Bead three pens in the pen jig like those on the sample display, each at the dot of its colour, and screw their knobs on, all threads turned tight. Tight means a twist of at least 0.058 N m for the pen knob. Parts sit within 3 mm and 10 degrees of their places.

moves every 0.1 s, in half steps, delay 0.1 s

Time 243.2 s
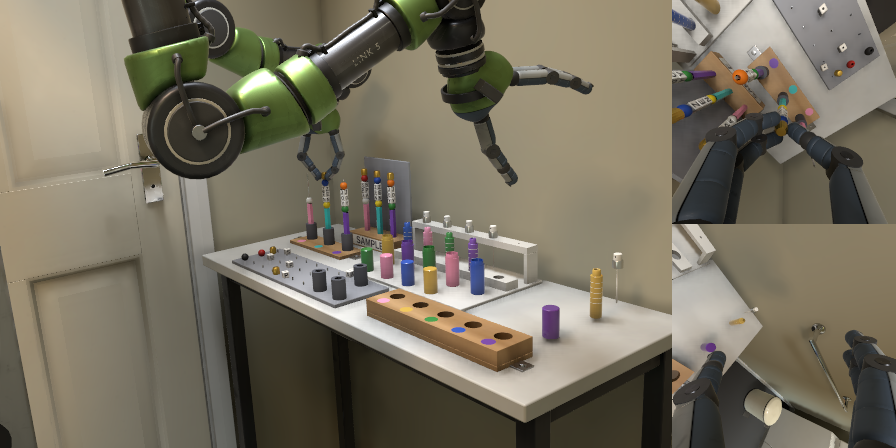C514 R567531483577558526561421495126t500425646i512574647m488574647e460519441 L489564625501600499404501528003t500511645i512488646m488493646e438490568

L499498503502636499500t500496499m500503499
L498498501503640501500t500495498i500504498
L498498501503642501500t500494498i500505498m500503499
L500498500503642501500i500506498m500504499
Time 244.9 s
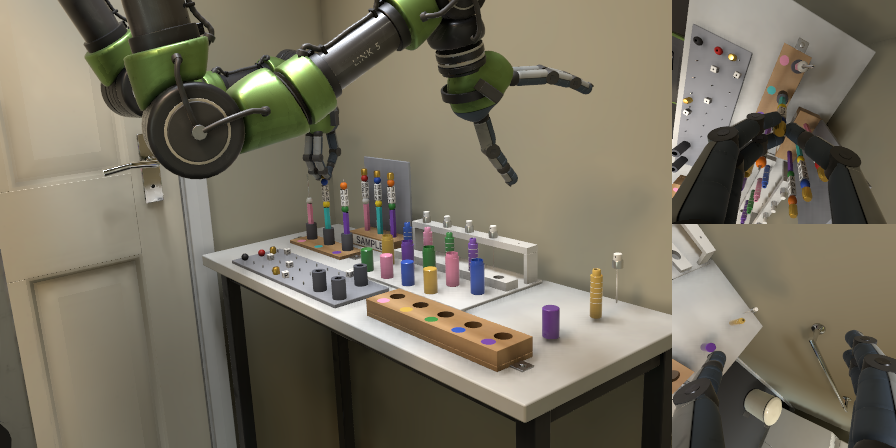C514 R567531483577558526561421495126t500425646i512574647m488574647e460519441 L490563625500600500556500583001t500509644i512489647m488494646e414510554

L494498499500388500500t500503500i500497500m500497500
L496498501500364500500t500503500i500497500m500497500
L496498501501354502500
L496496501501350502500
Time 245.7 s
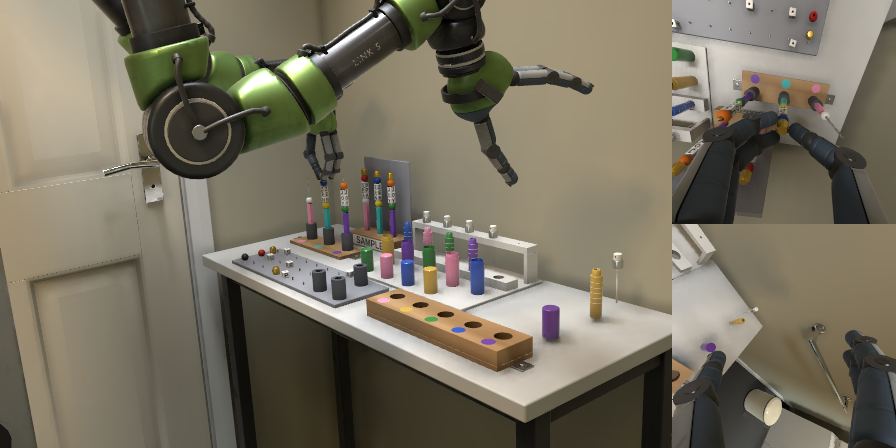C514 R567531483577558526561421495126t500425646i512574647m488574647e460519441 L489564625501600499423501563011t500514645i512485647m488487646e434495564

L494496494499358503500
L493496497499396503500m500499500
hold
hold
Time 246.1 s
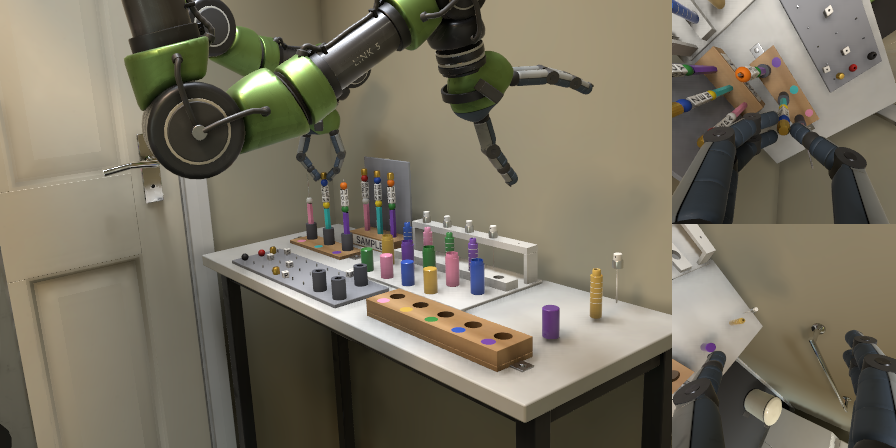C514 R567531483577558526561421495126t500425646i512574647m488574647e460519441 L489564624500600500400500496012t500515646i512486647m488486647e441483573

L496496498
hold
hold
L498498497500502500500t500495500i500505500m500505500
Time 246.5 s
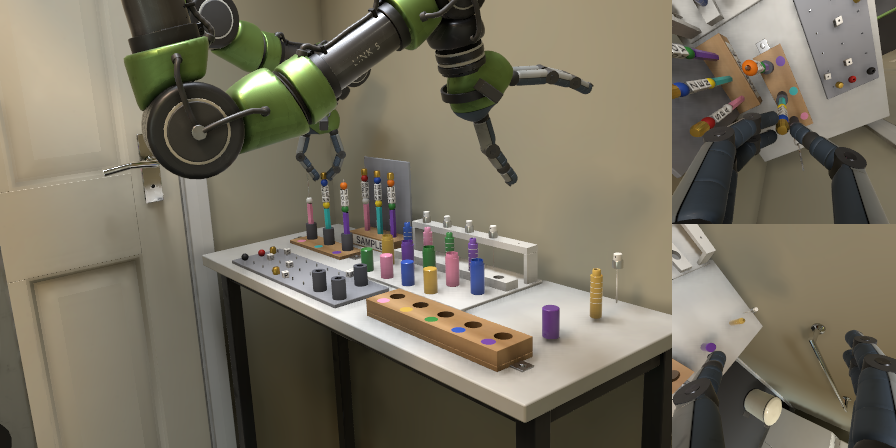C514 R567531483577558526561421495126t500425646i512574647m488574647e460519441 L488564624500600500400500492012t500515646i512486647m488486647e441483573

L497498495500504500500
L497498495500506500500t500495500i500505500m500505500
L497498495500510500500t500500499i500501500m500505500
L497496499500532500500m500505500
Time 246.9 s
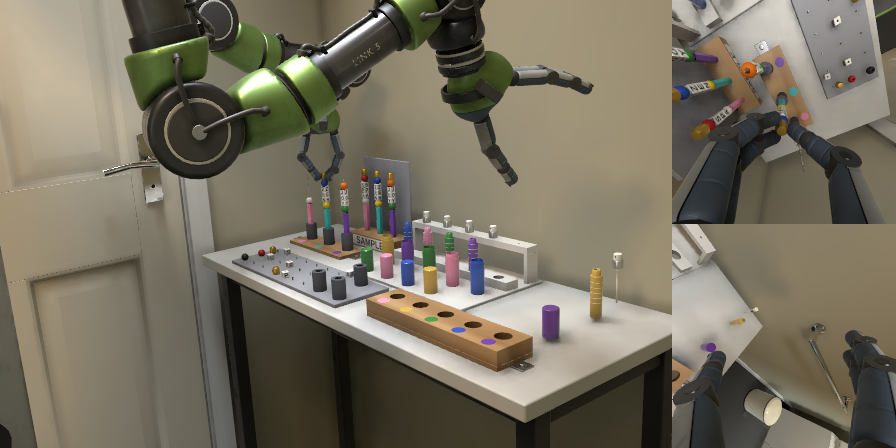C514 R567531483577558526561421495126t500425646i512574647m488574647e460519441 L488564624500600500400500495005t500512646i512488648m488491647e441484573

L499498503500558500500m500505500
L498498504499592498500t500495499i500505498m500501499
L501498504501616497500t500491497i500507497m500502498
L499498503502632499500t500492498i500506498m500501498
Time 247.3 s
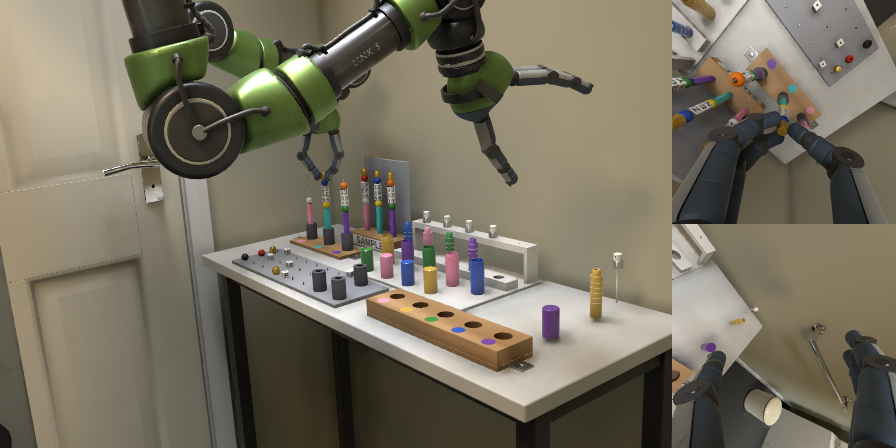C514 R567531483577558526561421495126t500425646i512574647m488574647e460519441 L489564625501600499407501536003t500511645i512489647m488493646e437491567

L498498501503640501500i500506498m500502499
L498498501503642501500t500494498i500507498m500503499
L498498501503642501500t500493497i500508497m500504498
L500498500502642499500t500492497
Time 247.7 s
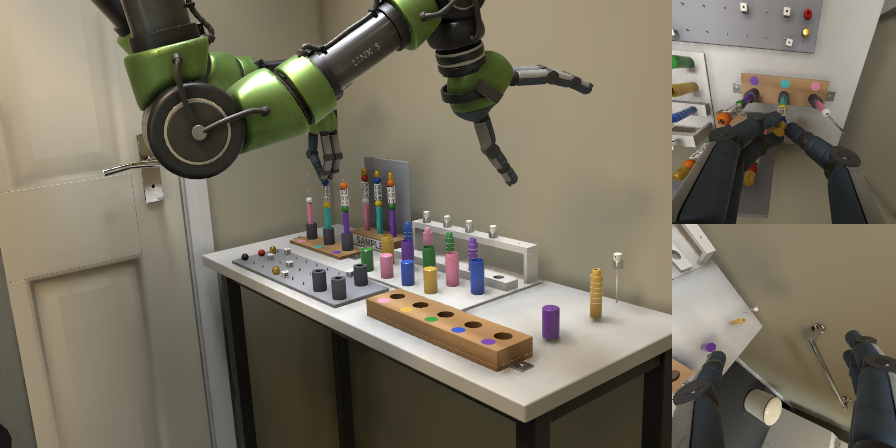C514 R567531483577558526561421495126t500425646i512574647m488574647e460519441 L489564625500600499451501587001t500509645i512489647m488493646e429500560

L500498500502642499500m500504498
L500498500502642499500i500508497
L500496500503634498500
L500496500503596498500
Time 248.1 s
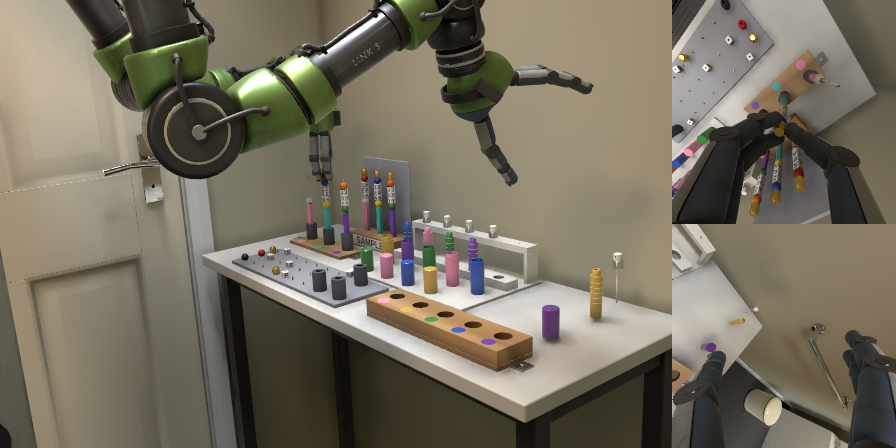C514 R567531483577558526561421495126t500425646i512574647m488574647e460519441 L490564625499600499537502593000t500509645i512489647m488494646e417509554

hold
L498498501502520499500t500494498m500503499
Lt500496498i500506498m500502499
hold
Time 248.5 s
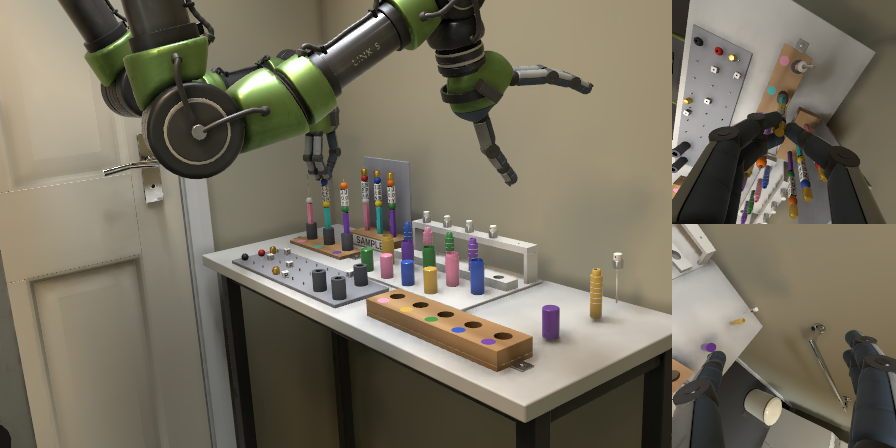C514 R567531483577558526561421495126t500425646i512574647m488574647e460519441 L490564625500600500558500582000t500509645i512489647m488494646e414510554

Lt500495498
hold
L496498498499488498500t500497499i500503499m500501500
L496498498499470498500t500500499i500501500m500500501
L496498498500438500500t500502500i500498500m500498500
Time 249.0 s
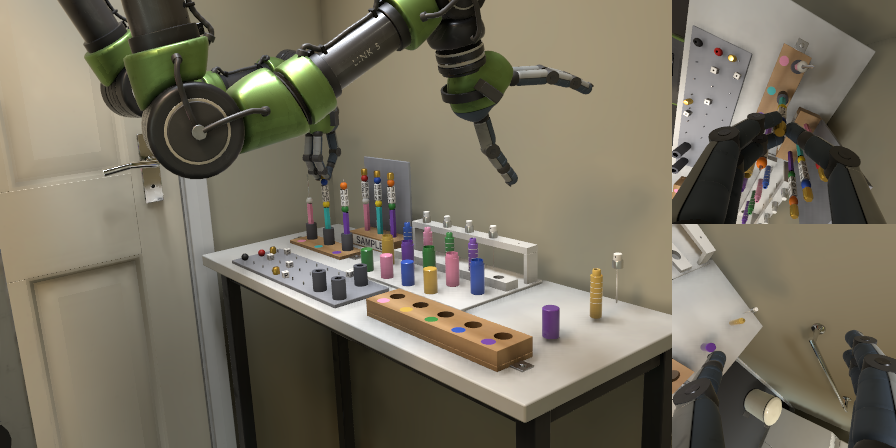C514 R567531483577558526561421495126t500425646i512574647m488574647e460519441 L490564625500600500556500583001t500510645i512489647m488493646e414510554

L494498499500404500500t500503500i500497500m500497500
L496498501500374500500t500504500i500496499m500496499
L496498501500358500500m500496500
L496498501501352502500i500497500
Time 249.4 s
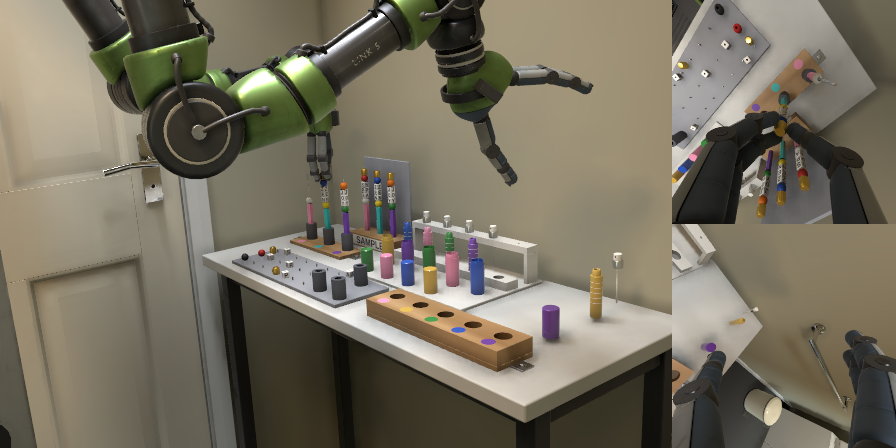C514 R567531483577558526561421495126t500425646i512574647m488574647e460519441 L489564625501600499506501600008t500513645i512486647m488491646e420507555

L497496499501350502500i500499500m500497500
L497496499501350502500i500501500m500497500
L496496498501350502500t500501501
L495496496499352503500m500498501
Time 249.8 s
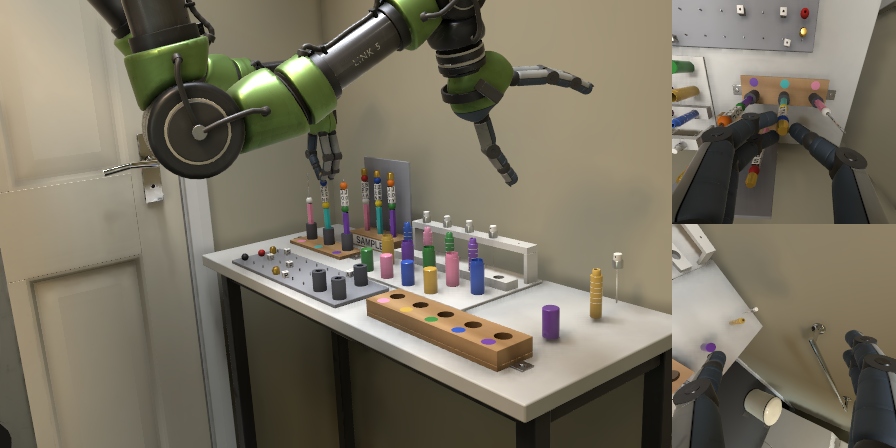C514 R567531483577558526561421495126t500425646i512574647m488574647e460519441 L489564625501600499430501571012t500515645i512485647m488487646e432497563

L495496496499352503500
L493496497499376503500
L493496497499420503500
L493496497
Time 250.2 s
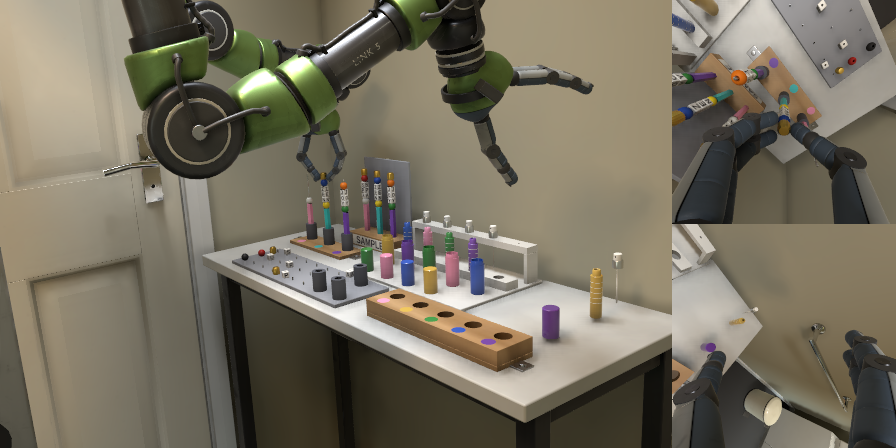C514 R567531483577558526561421495126t500425646i512574647m488574647e460519441 L489564625501600500400501508013t500516646i512485647m488486647e440486571

hold
hold
hold
L497498495500502500500t500495500i500504500m500505500
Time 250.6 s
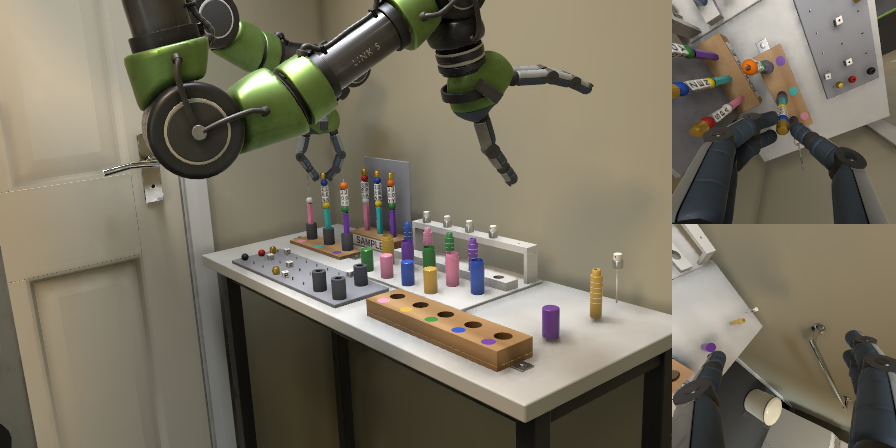C514 R567531483577558526561421495126t500425646i512574647m488574647e460519441 L488564624500600500400500492013t500516646i512485647m488486647e441483574

L497498495500504500500t500494500i500505500
L497498495500506500500t500494500i500505500m500506500
L498496497500510500500i500502500m500506500
L497496499500532500500t500500499i500500499m500506500
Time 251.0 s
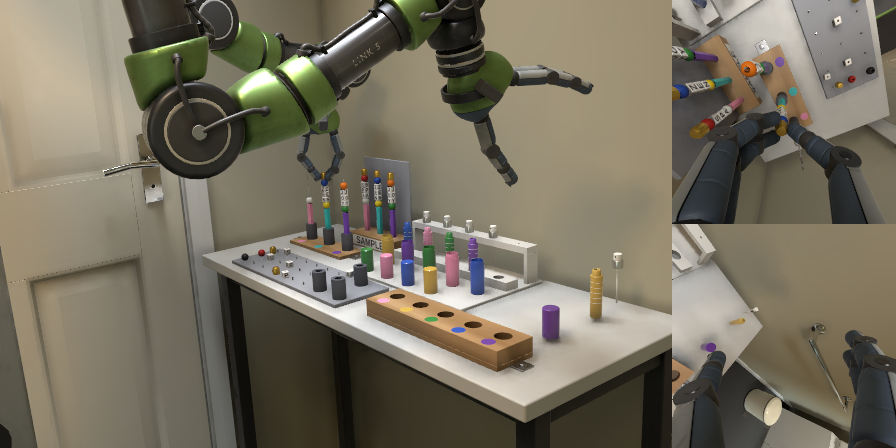C514 R567531483577558526561421495126t500425646i512574647m488574647e460519441 L488564624500600500400500493005t500511646i512488647m488490647e441483573

L498498501502558499500t500496498i500503499m500502499
L499498503501592497500t500492497i500506498m500502498
L501498504501618497500t500491497i500507498m500502498
L499498503500634500500m500503498
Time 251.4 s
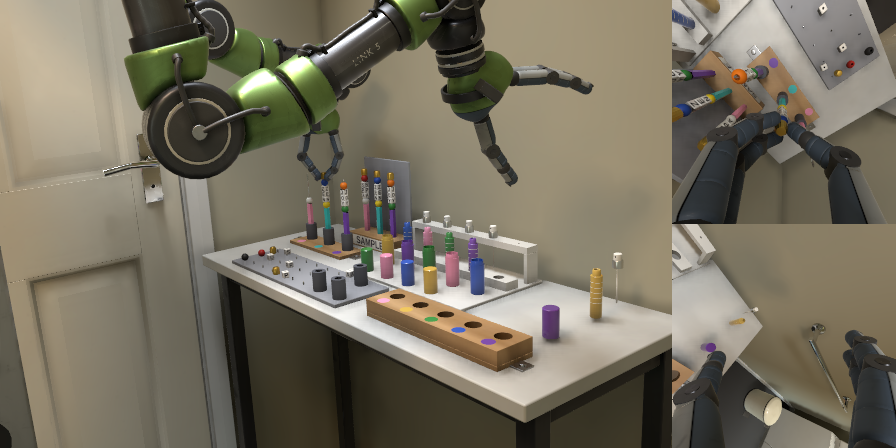C514 R567531483577558526561421495126t500425646i512574647m488574647e460519441 L489564625501600499404501528002t500510646i512488647m488492647e436492567

L499498503503640501500t500493497i500508497m500504498
L498498501503640501500t500492497i500509497m500505498
L498498501503642501500i500510496
L499498498503642501500m500503499
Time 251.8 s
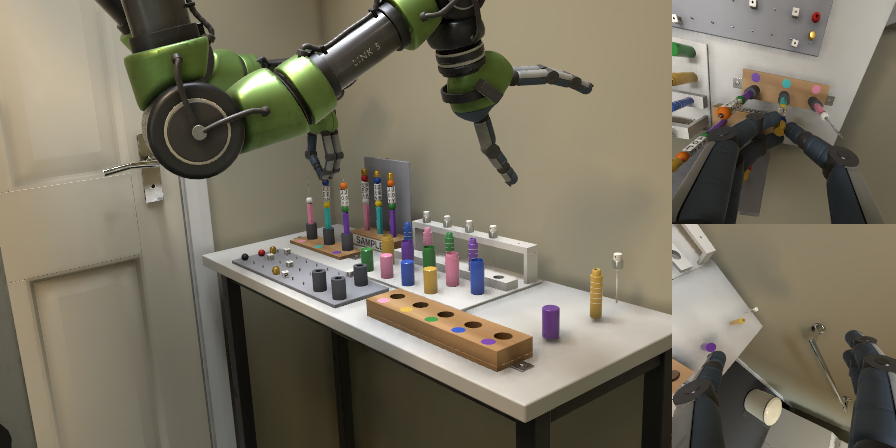C514 R567531483577558526561421495126t500425646i512574647m488574647e460519441 L489564625501600499443501582001t500508645i512488647m488494646e429500560

L500498500502642499500
L499498498502640499500
L500498500503634498500
L500498500503596498500
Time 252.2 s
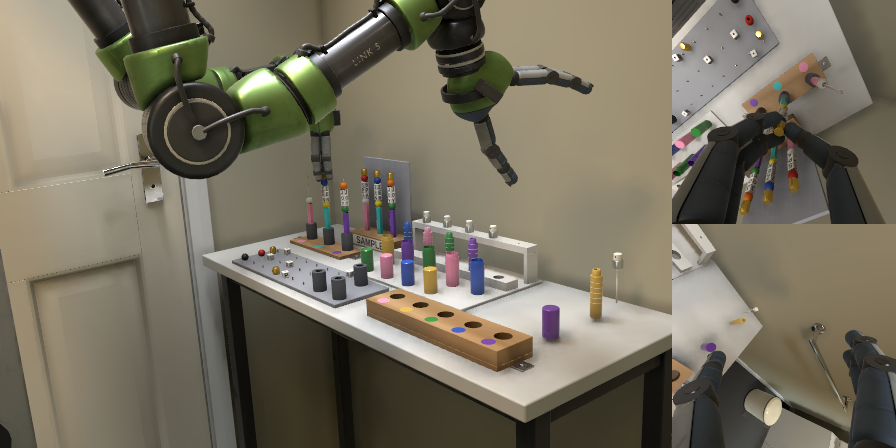C514 R567531483577558526561421495126t500425646i512574647m488574647e460519441 L489564625499600498528502596000t500508645i512488647m488494646e416509554

L499498503503554498500
hold
hold
hold
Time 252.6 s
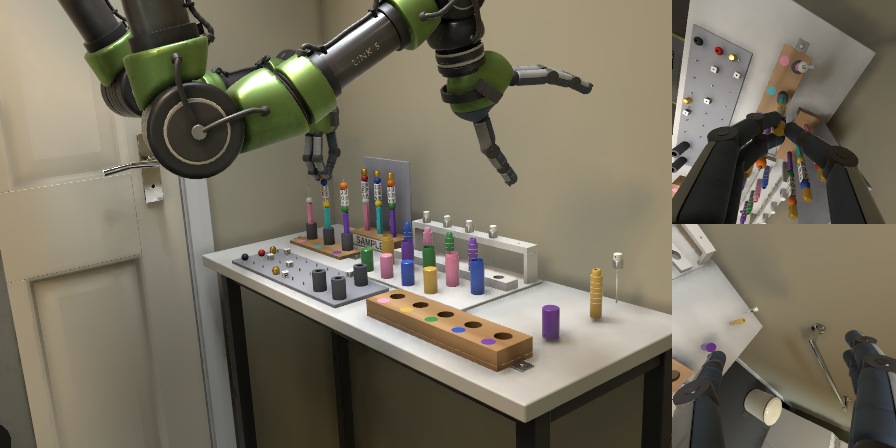C514 R567531483577558526561421495126t500425646i512574647m488574647e460519441 L490564625500600500558500582000t500508645i512488647m488494646e414510554

hold
L496498498499480498500t500496498i500505498m500501499
L493498497499456498500t500499500i500500501m500501500
L493498497498418501500t500502500i500498500m500498500
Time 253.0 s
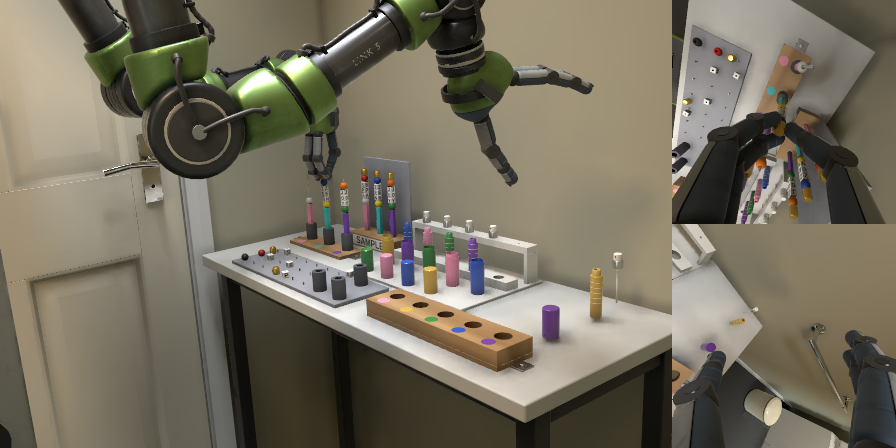C514 R567531483577558526561421495126t500425646i512574647m488574647e460519441 L490564625500600500554500584000t500509645i512488647m488494645e415510554

L494498499498388501500t500503500i500497500m500497500
L496498501501364502500t500504500i500496499m500496500
L498496501503354501500t500506499i500496499m500494500
L497496499503350501500t500505500m500494501
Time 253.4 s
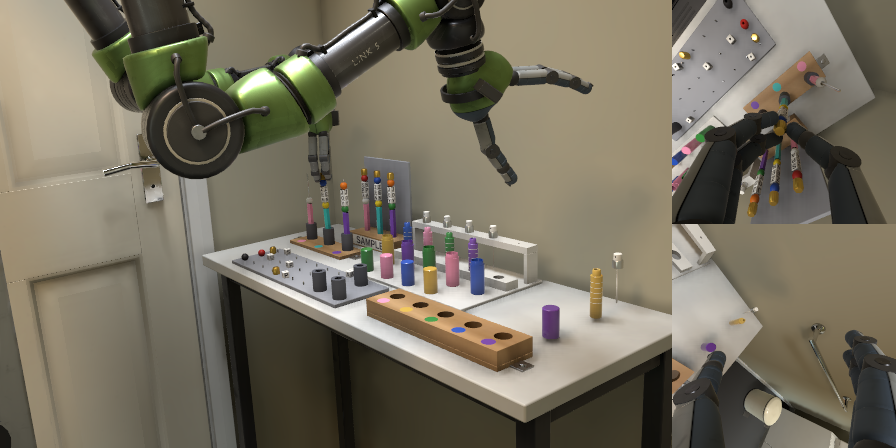C514 R567531483577558526561421495126t500425646i512574647m488574647e460519441 L489564625500600498495502600007t500512646i512485647m488491646e422506556

L497496499501350502500t500503500i500501500
L496496498501352502500
L495496496501352502500
L495496496499352503500
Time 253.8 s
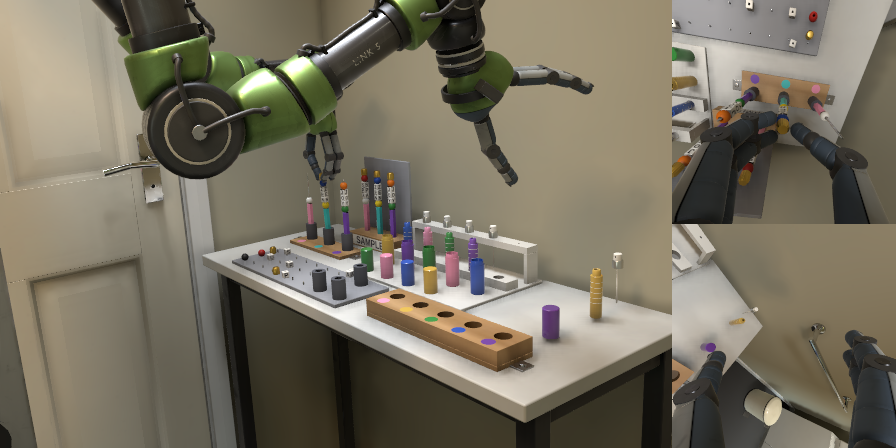C514 R567531483577558526561421495126t500425646i512574647m488574647e460519441 L489564625501600499423501563014t500516646i512484647m488486646e434495564

L494496494499358503500i500501500
L493494497499398503500
L492496496499442503500
L493496497
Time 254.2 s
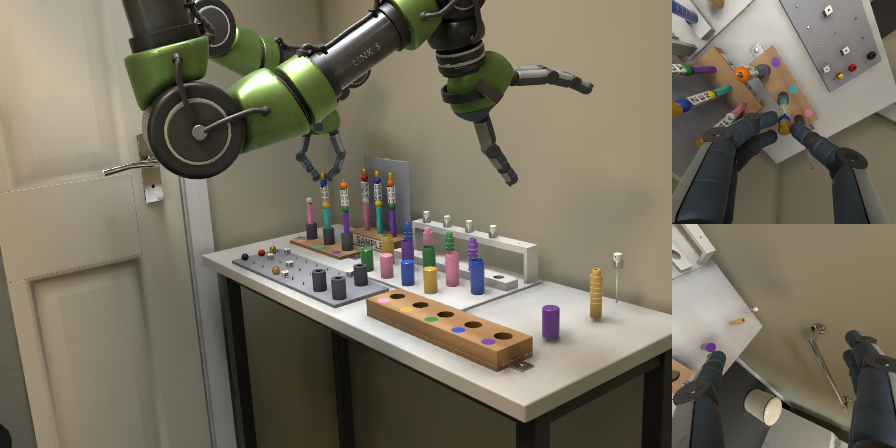C514 R567531483577558526561421495126t500425646i512574647m488574647e460519441 L489564624500600500400500497013t500516646i512485647m488486646e441484573

hold
hold
hold
hold
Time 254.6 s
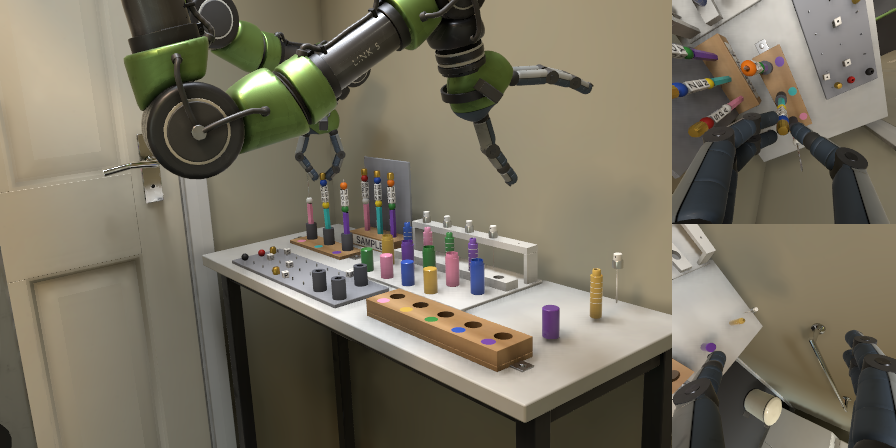C514 R567531483577558526561421495126t500425646i512574647m488574647e460519441 L488564624500600500400500492013t500516646i512485647m488486646e441483574

Lt500499500i500501500m500501500
L498498497501502497500t500495500i500505500m500505500
L497498495501504497500
L497498495500506500500t500495500i500505500m500505500
L498498497500510500500t500500499i500501500m500505500
